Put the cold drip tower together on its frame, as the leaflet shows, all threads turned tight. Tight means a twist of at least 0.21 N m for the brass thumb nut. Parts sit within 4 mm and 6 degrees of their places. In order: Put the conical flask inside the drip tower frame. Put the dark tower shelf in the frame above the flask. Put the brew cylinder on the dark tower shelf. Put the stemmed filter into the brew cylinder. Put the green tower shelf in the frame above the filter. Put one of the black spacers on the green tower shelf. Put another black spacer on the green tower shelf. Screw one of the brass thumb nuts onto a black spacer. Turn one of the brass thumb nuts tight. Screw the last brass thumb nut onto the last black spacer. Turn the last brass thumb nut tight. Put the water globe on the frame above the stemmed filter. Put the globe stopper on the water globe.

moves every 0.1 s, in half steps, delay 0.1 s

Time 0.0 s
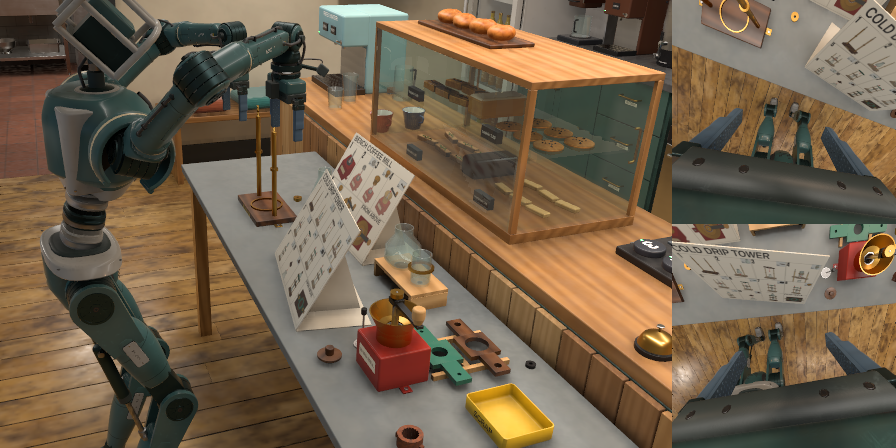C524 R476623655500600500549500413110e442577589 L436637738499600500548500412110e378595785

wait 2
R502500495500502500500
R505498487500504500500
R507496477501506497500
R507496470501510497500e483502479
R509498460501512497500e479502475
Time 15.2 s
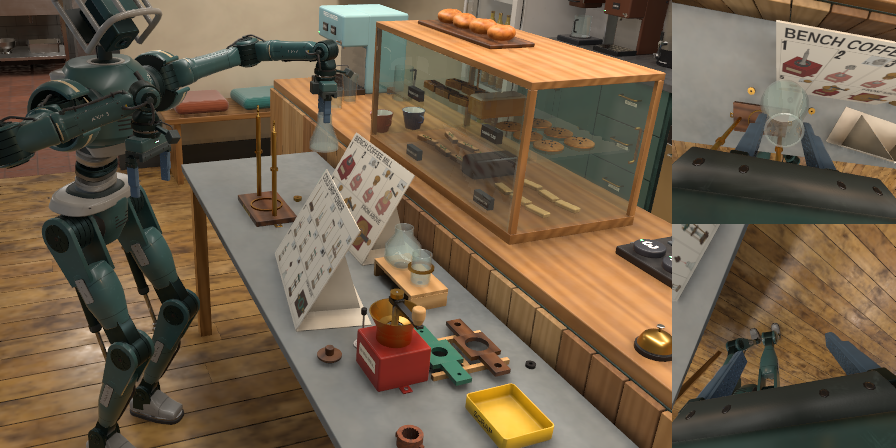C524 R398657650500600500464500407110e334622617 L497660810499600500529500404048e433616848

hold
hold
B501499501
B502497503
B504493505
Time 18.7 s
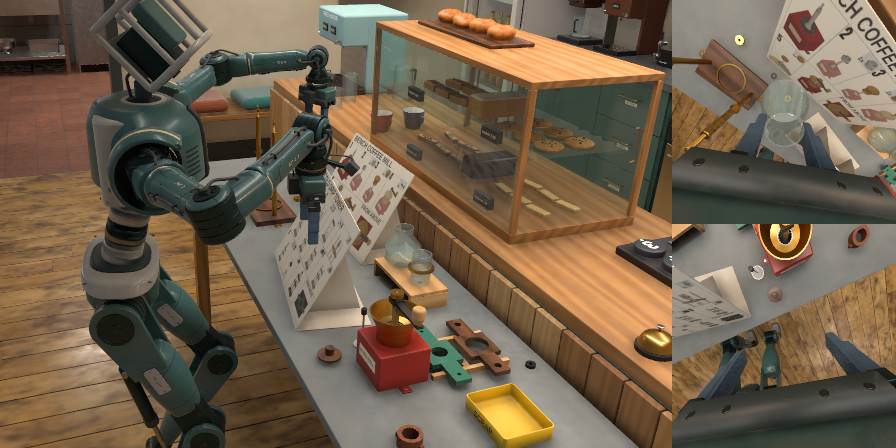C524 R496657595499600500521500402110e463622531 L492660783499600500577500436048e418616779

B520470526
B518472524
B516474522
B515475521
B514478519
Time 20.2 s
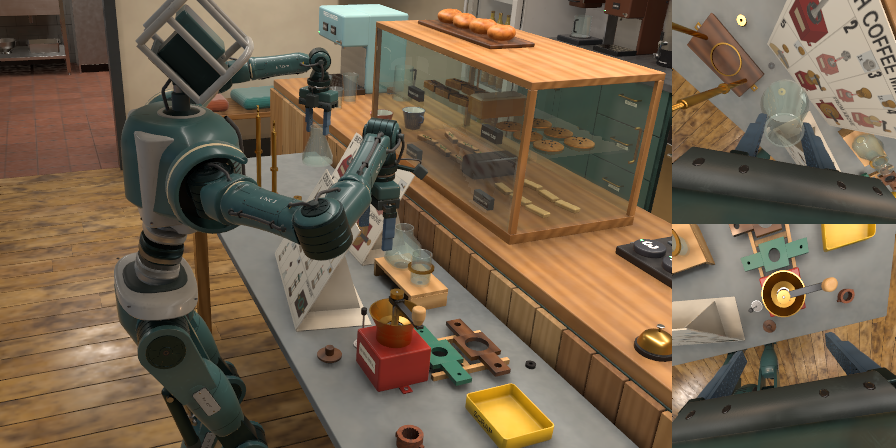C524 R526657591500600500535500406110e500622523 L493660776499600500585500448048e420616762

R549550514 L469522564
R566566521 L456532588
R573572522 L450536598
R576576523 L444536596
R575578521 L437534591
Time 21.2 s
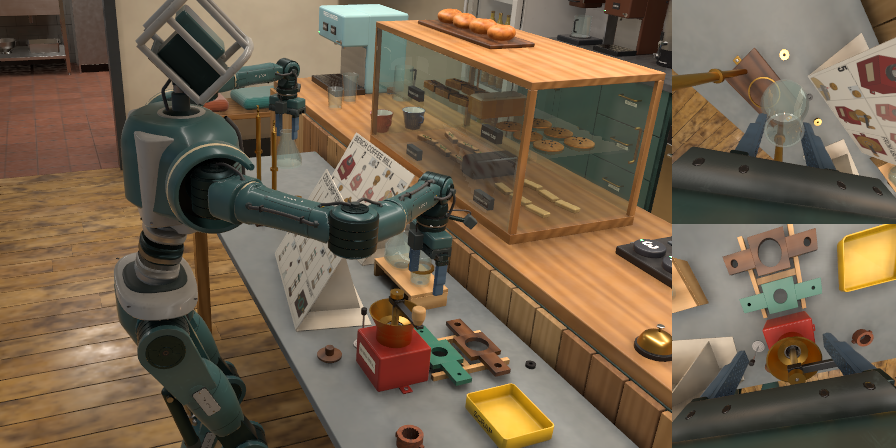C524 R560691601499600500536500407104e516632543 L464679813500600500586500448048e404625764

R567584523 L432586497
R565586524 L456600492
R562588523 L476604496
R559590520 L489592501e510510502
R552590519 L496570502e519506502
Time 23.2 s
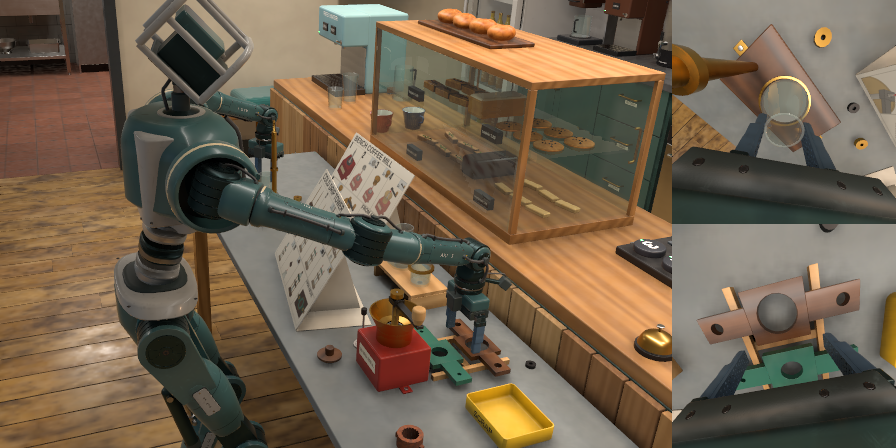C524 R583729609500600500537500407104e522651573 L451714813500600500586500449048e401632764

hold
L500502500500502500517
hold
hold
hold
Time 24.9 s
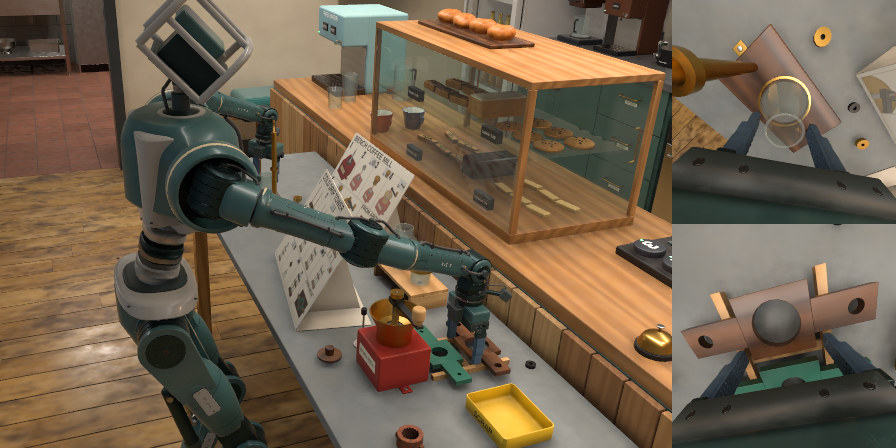C524 R584736610500600500536500407104e521655580 L451714813500600500585500448065e401632764

hold
hold
hold
hold
hold
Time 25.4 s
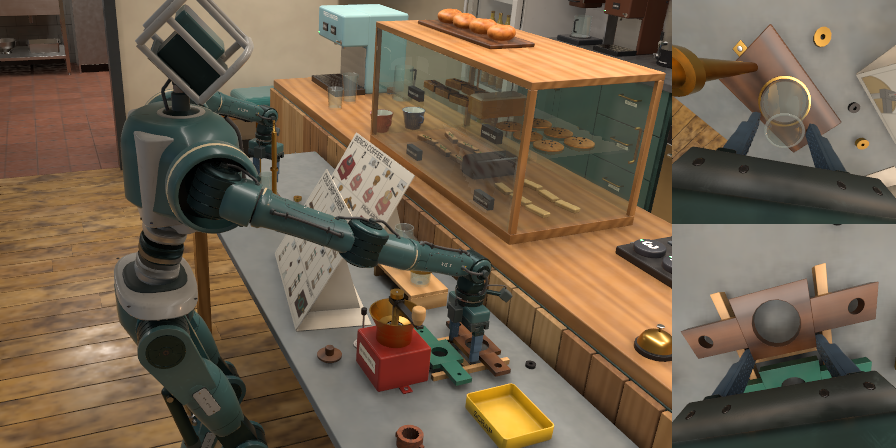C524 R584736610500600500536500407083e521655580 L451714813500600500585500448065e401632764

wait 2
R500486500 L500486500
R500470500500502500500 L500468500
R501444497500508500500e509462464 L497448499
R496426493500514500500 L488434493
R489412487500524500500 L465426479
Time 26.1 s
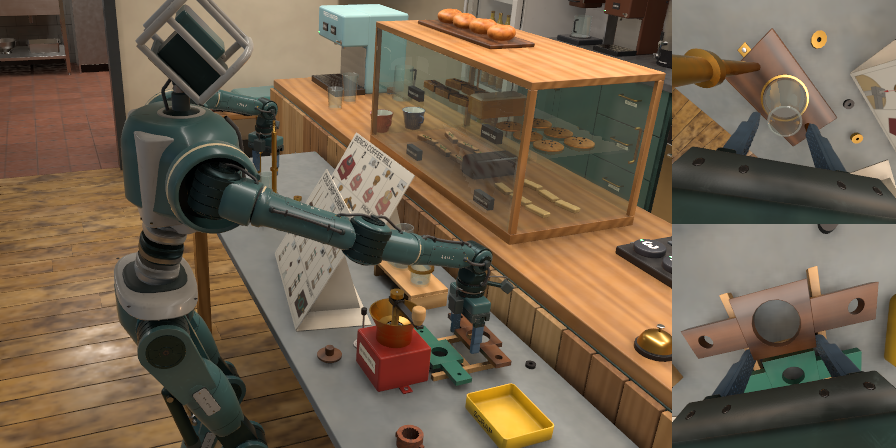C524 R584726609500600500531500405083e522649573 L450704812500600500585500448065e396630763

R483408479502534499500 L443426461498498501500
R479404475502538499500 L436430442
R477406471500538500500 L444436427
R477406471500540500500e490450443 L469444413500500500500
R477408471501540502500 L497450403
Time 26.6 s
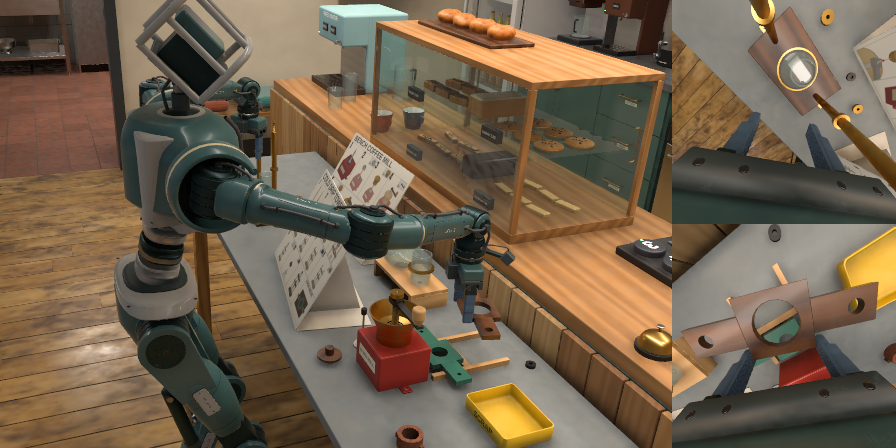C524 R578702603501600500499500400083e521637555 L437686797500600500586500448065e373632757

R475408472501538502500 L527454400
R475410472500538500500 L548458403
R474410470500538500500 L564462409497500499500
R473408471500538500500 L575466412
R471410472501538502500e482464467 L582468418
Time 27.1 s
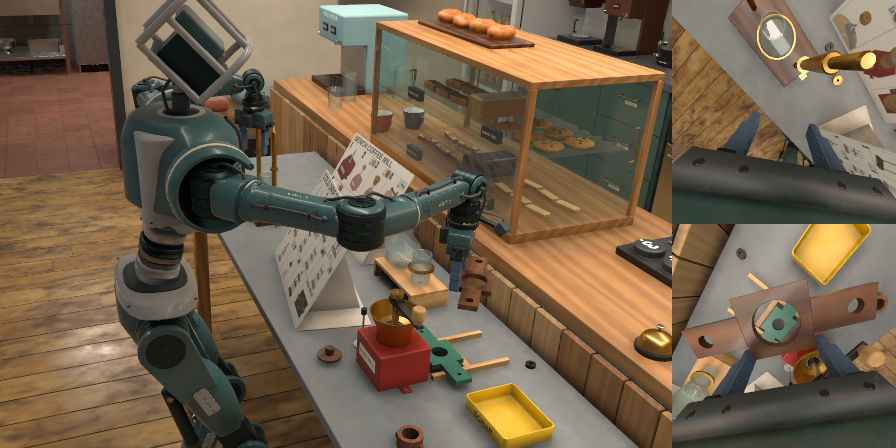C524 R571678595501600500465501406083e516628543 L449675773500600501586500448065e376630758

R469414473501538502500e480466468 L584470421
R469420473498536501500e483470475 L585470423
R473432477498530501500e482478477 L586470425
R484460486500518500500 L586470425e591468513
R495486494 L586470425
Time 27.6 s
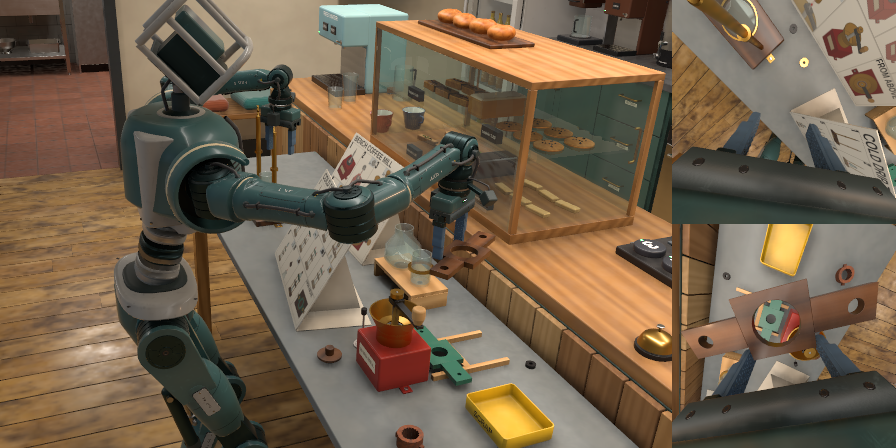C524 R564660589501600500440501420083e512621537 L471668753500600500586500448065e398625763

L586470425
R501500502 L584474426
L579476433
L568478443501500497500
L541488465
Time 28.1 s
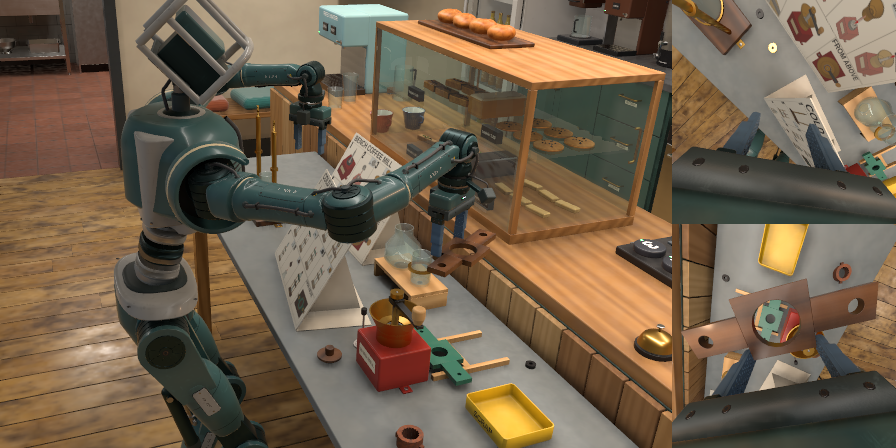C524 R564660589500600500440501420083e512621537 L491661734499600500586501448065e422617761

hold
L500500500
hold
hold
B499502500
B496507500
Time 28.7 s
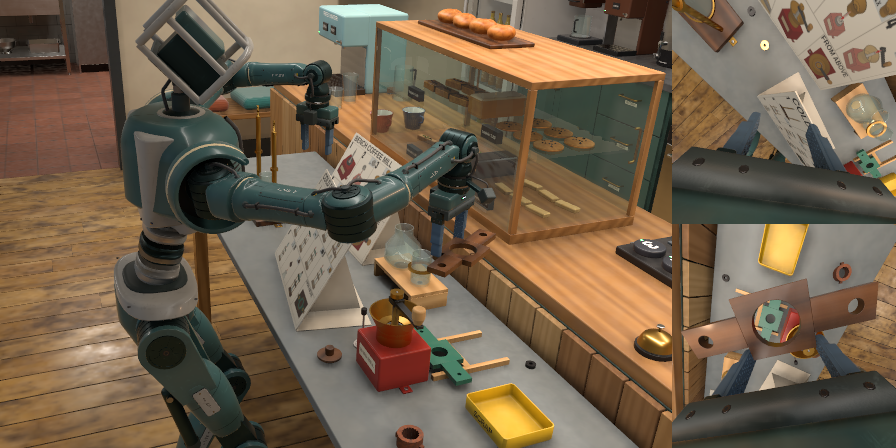C524 R564660589500600500440501420083e512621537 L493660733500600500586500448065e424616761

B493514501
B489520501
L499500503 B487524500
B484528500
B483532500
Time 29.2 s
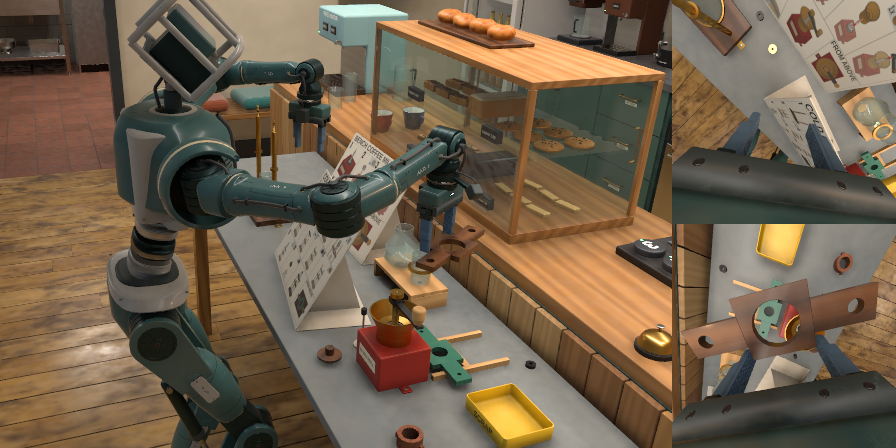C524 R557660596500600500440501420083e503621545 L485660740500600500586500448065e415616769

B481535501
B480537501
B480538501
B480538500
B480536500
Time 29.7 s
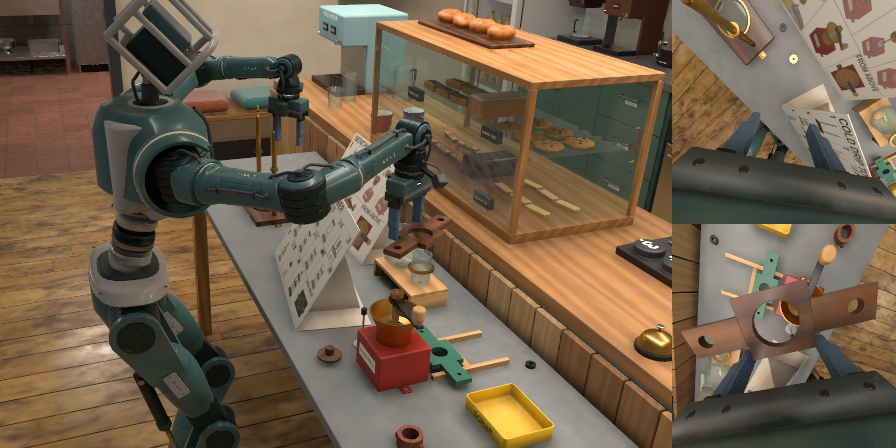C524 R540660610500600500441501420083e487621559 L469660754500600500586500449065e398616783

B481534501
B482532501
B484529501
B487525500
B489521500
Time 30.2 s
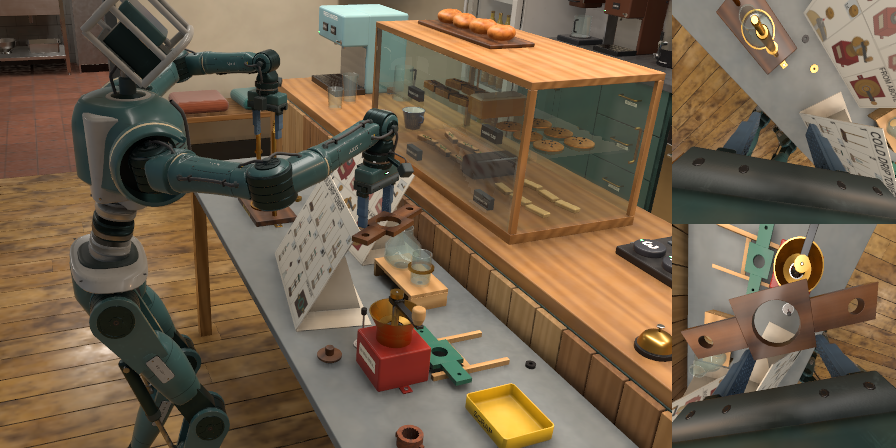C524 R526660623501600500441501419083e473621571 L454660766500600500586500449065e384616795

B492516500
B495510500
B498504501
B500500505
B501500513
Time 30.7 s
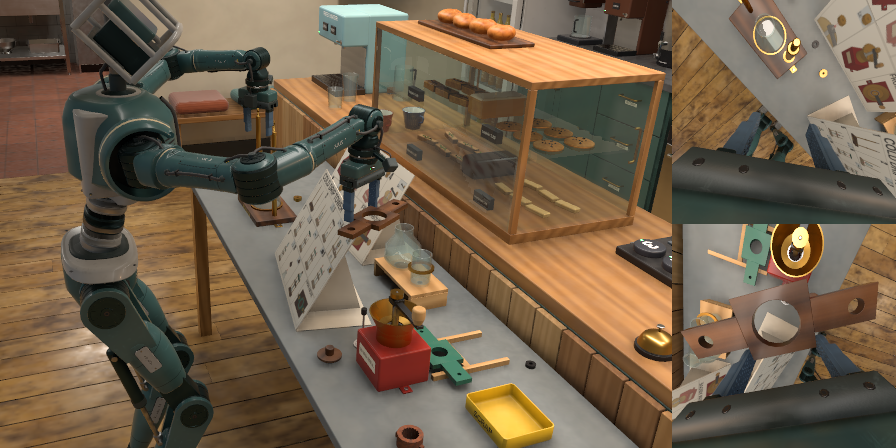C524 R521660627501600500441501419083e469621575 L449660771500600500586500449065e379616798

B501501524
B502503534
B502504543
B503504551
B503504559
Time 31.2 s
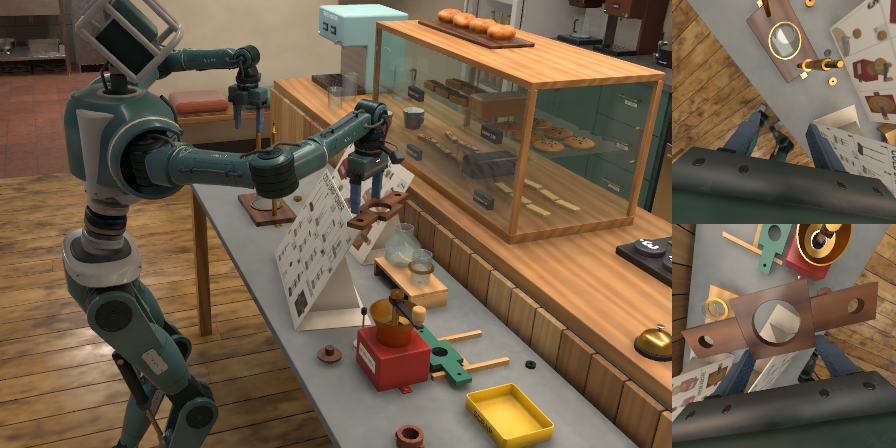C524 R525660645500600500450501413083e481621590 L437660780500600500591500459065e362616800

B504505566
B504506572
B504506576
B504506580
B505506583
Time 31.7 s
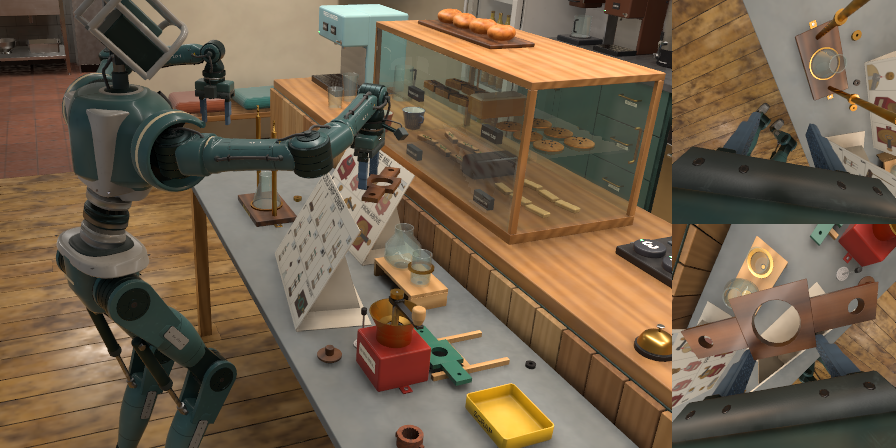C524 R526660688500600500474500403083e497621625 L407660796500600500599500483065e328616796

B505506584
B504506585
B504506584
B504506581
B505506577
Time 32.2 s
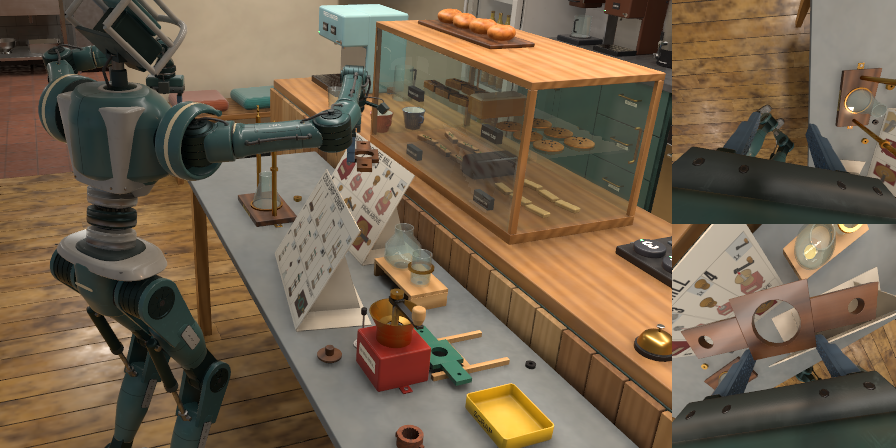C524 R512660737500600500504500400083e505621668 L367660804500600501599500514065e292616781

L500500500 B504506572
B504505567
B503504560
B503503552
B502503543
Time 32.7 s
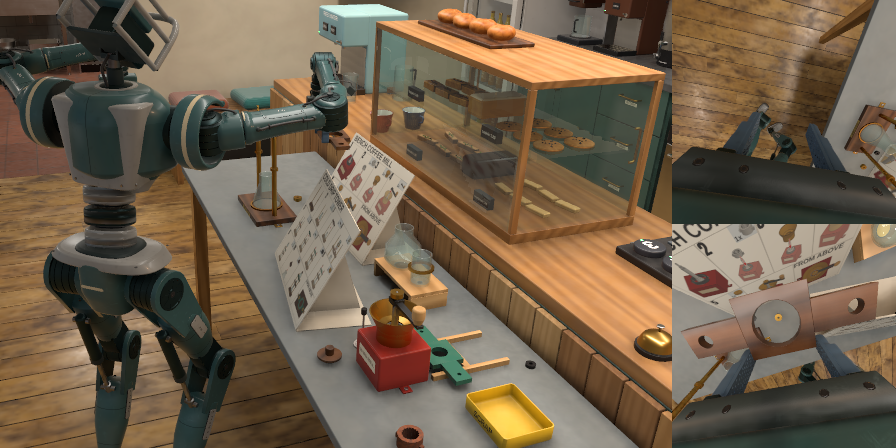C524 R492660772500600500528500404083e501621702 L334660802500600500593500537065e268617762

B502503534
B502502525
B501501516
hold
hold
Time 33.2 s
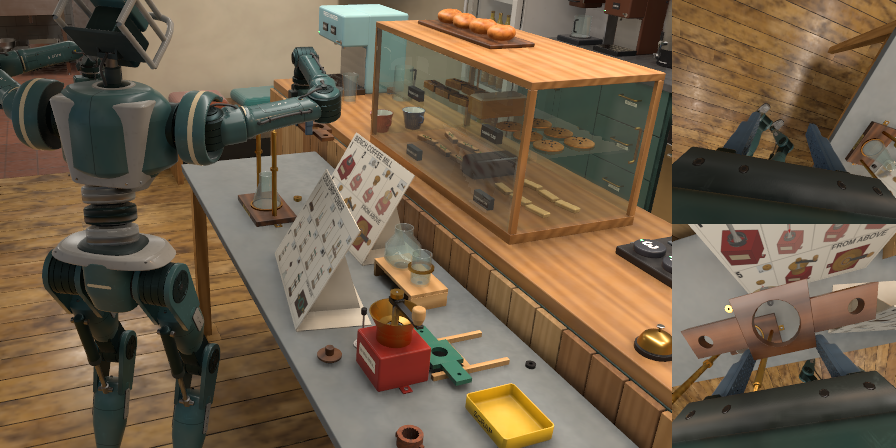C524 R481660785500600500538500407083e498621713 L321660799500600500589500546065e261616754

hold
hold
hold
R479480521
R458462541
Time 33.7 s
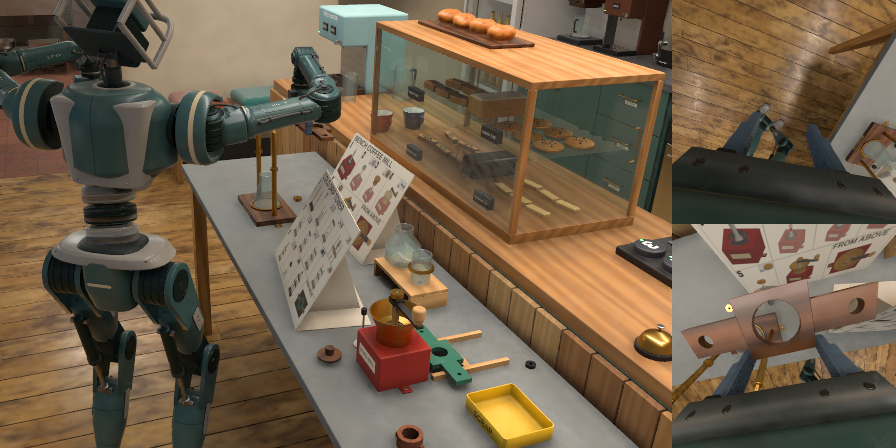C524 R480659786500600501537501407083e497620715 L321660799500600501589500546065e261616755

R439450554
R434448557
R429450555
R423458551
R415466548e439472557
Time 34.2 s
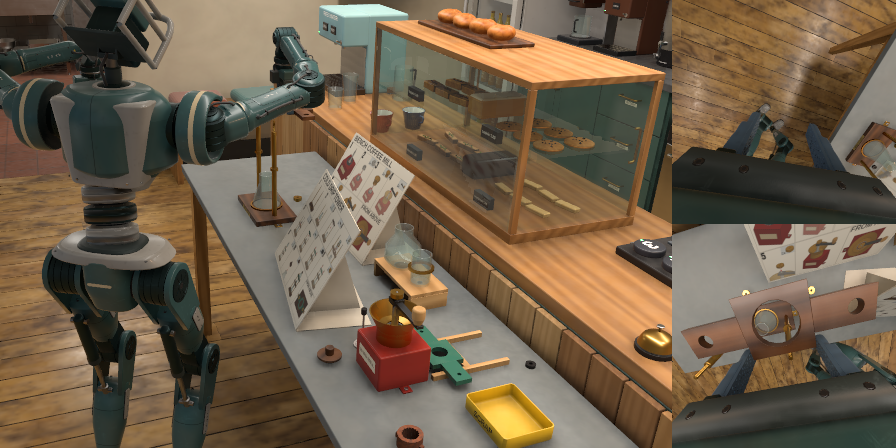C524 R462647800500600500537500407083e484614732 L321660799500600501589500546065e261616755

R410476548e433474555
R411496546
R417516540500500500500
R445534524
R474542510
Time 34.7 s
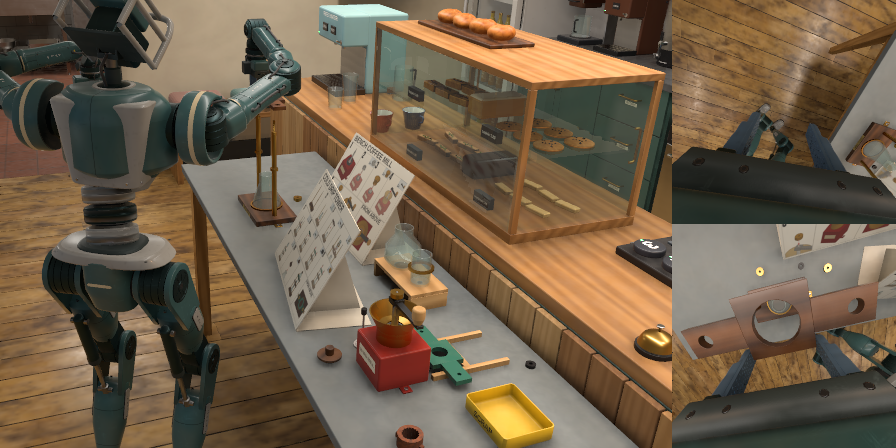C524 R441647810500600500537500407083e469612744 L321660799500600500589500546065e261617755

R495530503
hold
hold
hold
R502504499
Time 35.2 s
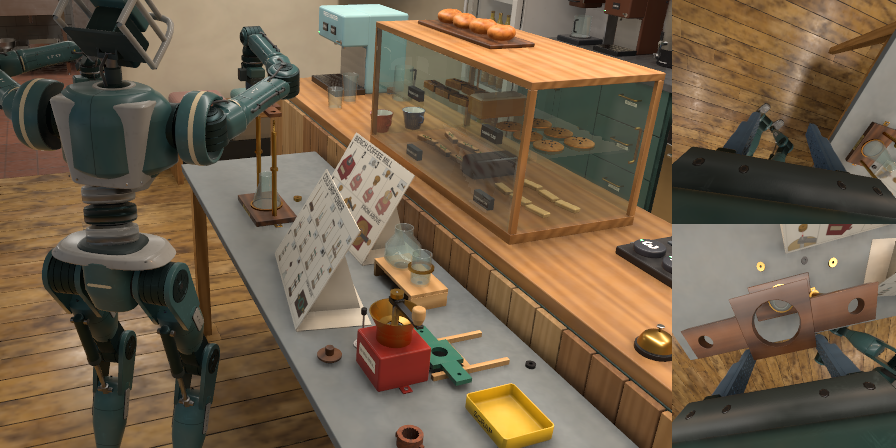C524 R441651811500600500537500407083e470614744 L321660799500600500589500546065e261617755

R502510499500502500500
R502518499
R504524500
R504526500
R502528499
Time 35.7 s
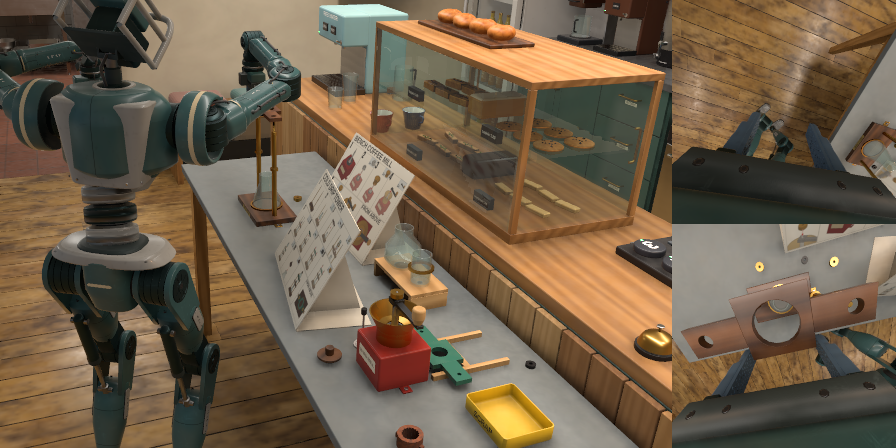C524 R442656811500600500537500407083e471616744 L321660799500600500589500546065e261617755

R497528499
R498526501
R500520500
R502514499e504500498
R500506500
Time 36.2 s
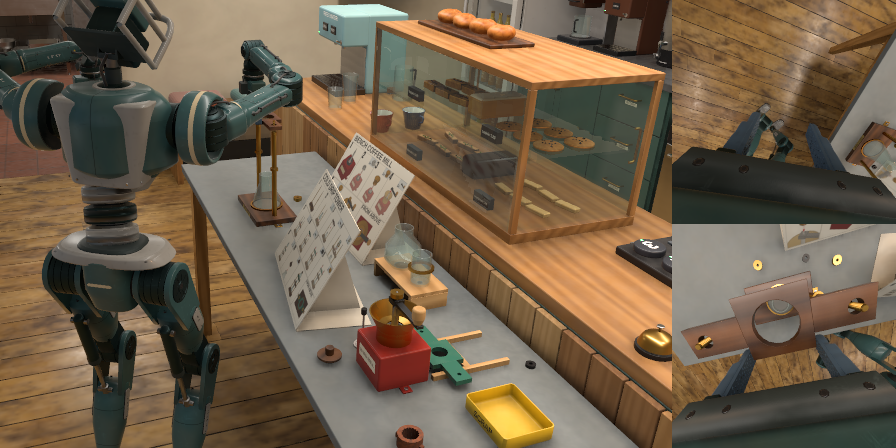C524 R441662811500600500537500407083e472619743 L321660799500600500589500546065e261616755

hold
R500500500
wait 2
R499506498
R499512498
R500516500
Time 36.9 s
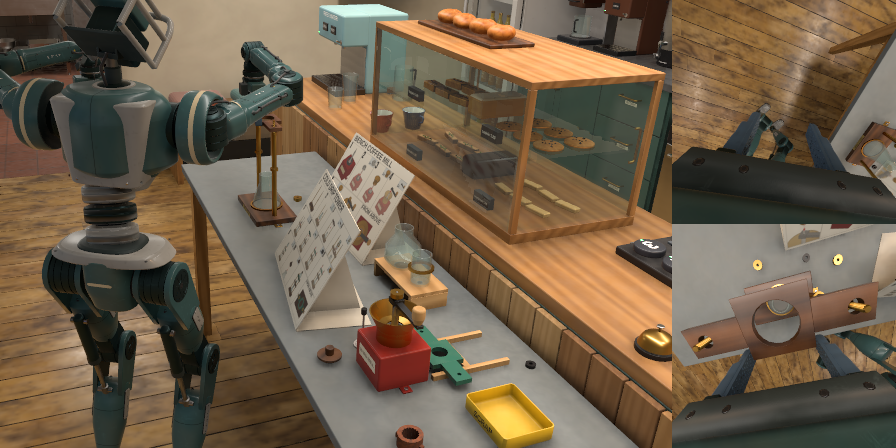C524 R441663811500600500537500407083e472619743 L321660799500600500589500546065e261616755

R501514502
R500512500
R500508500
R500504500
R500502500
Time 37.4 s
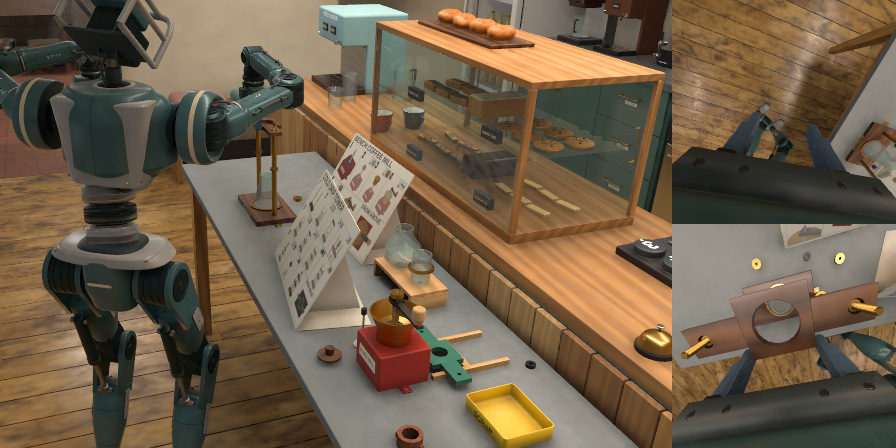C524 R441666811500600500537500407083e473621743 L321660799500600500589500546065e261616755

hold
hold
R500510500
R500524500
R500544500
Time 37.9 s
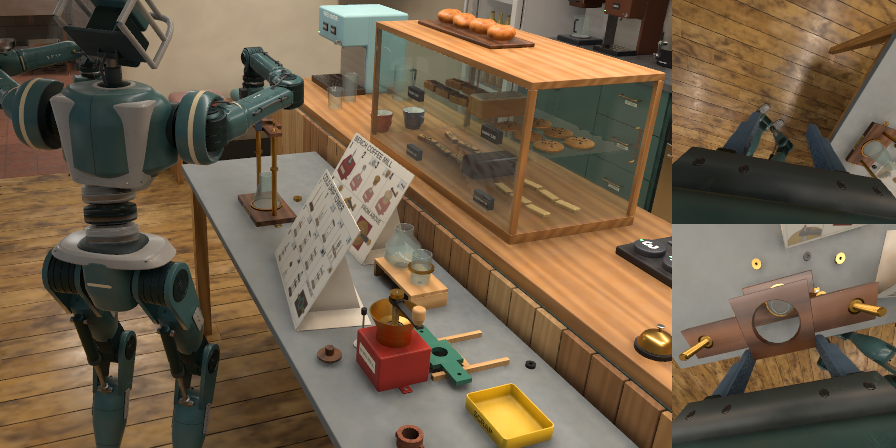C524 R441668811500600500537500407083e473622743 L321660799500600500589500546065e261616755

R500556500
R499564498
R500562500
R500562500e501524502
R500560500e500518500
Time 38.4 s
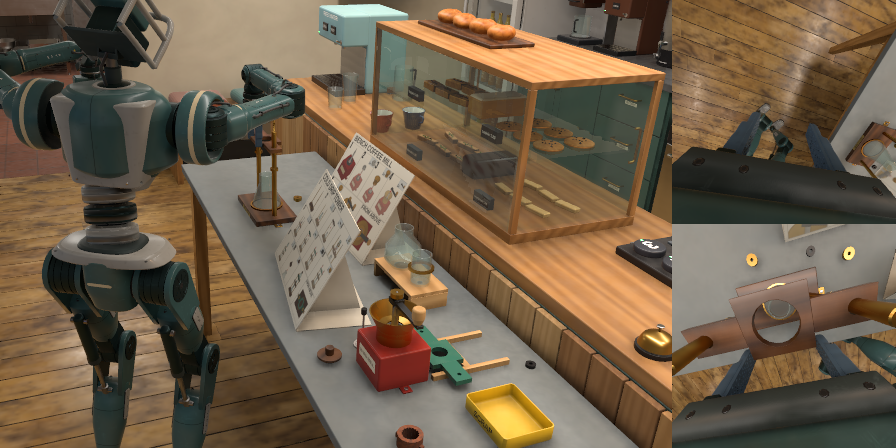C524 R441683811500600500536500407083e474629743 L321660799500600500589500546065e261616755

R500552500e501520497
R500538500
R500524500
R500514500
hold
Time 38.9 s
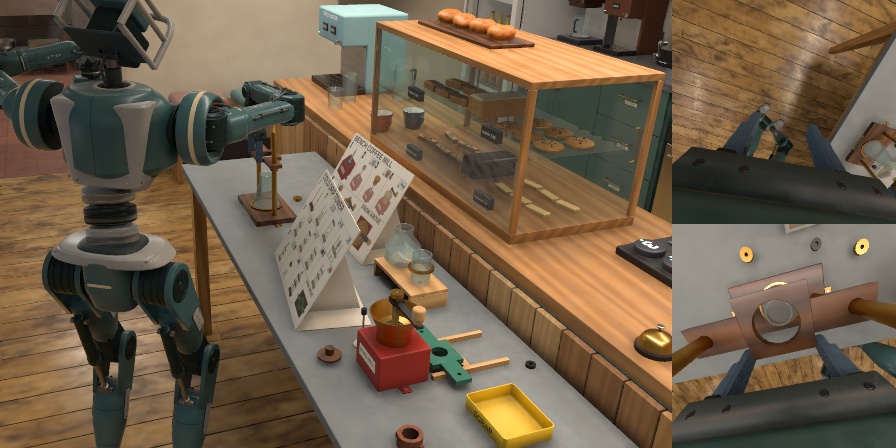C524 R441694811499600500537500407083e473633743 L321660799500600500589500546065e261617755

hold
R500502500500500500519
hold
hold
hold
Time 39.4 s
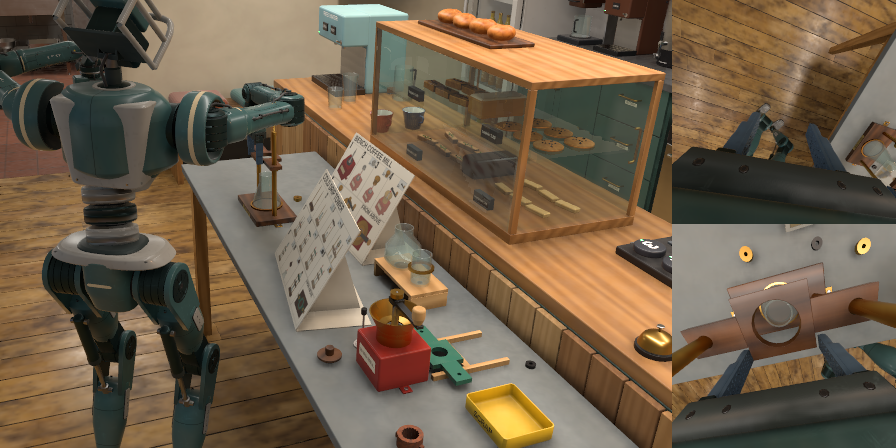C524 R441694811500600500537500407100e473633743 L321660799500600500589500546065e261617755

hold
hold
R500484500
R500466496500500500474
R498444481500496500500
R497434462500490500500
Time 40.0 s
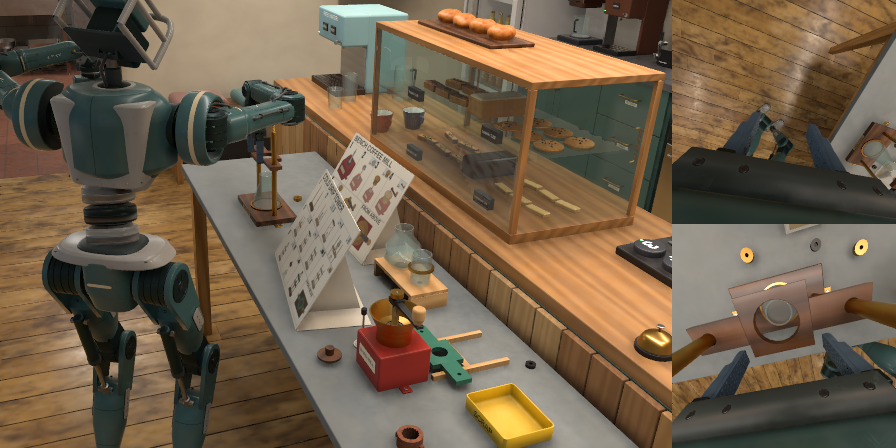C524 R441689810500600500537500407096e475631742 L321660799500600500589500546065e261617755

R504430436500484500500
R513436416500480500500e560468444
R531450407498478501500e563470434
R545462405498476501500e566482421
R558474405497476499500
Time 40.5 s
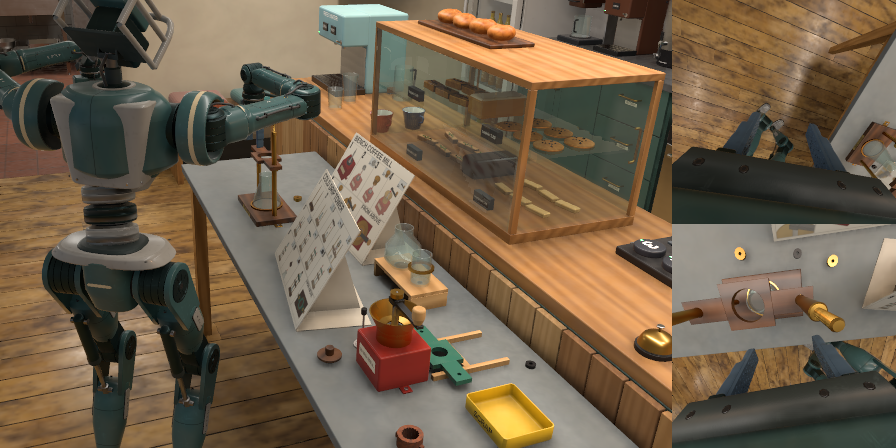C524 R445674791500600501551501414076e490624727 L321660799500600500589500546065e261617755

R566480408497476499500
R572486410498478501500
R574488410498478501500
R577490411498476501500
R578490413498476501500
